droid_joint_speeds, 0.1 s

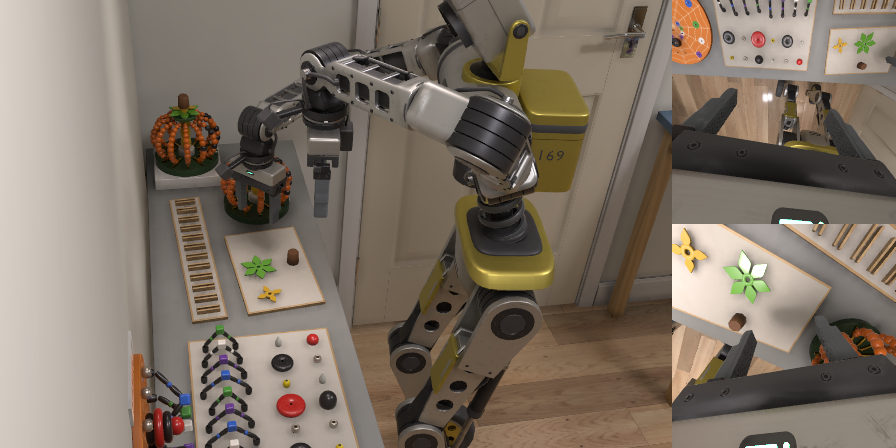R joints 59 30 -71 92 -117 93 2, 453 -123 109, -1 0 -100, 82 -58 0, 74. L joints -22 132 44 119 130 -84 50, 336 224 408, 0 0 -100, 0 -100 0, 110. Torso joints 455. Base. Camera 373 1330 1160, -5 -80 -60, -100 2 5

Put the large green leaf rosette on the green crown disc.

[-0.11, -0.60, -0.16, -0.50, -0.25, -0.13, 0.53, 0.33, 0.00, 0.01, 0.00, 0.00, 0.00, 0.00, 0.00, 0.00, 0.000, 0.000, 0.000, 0.00]
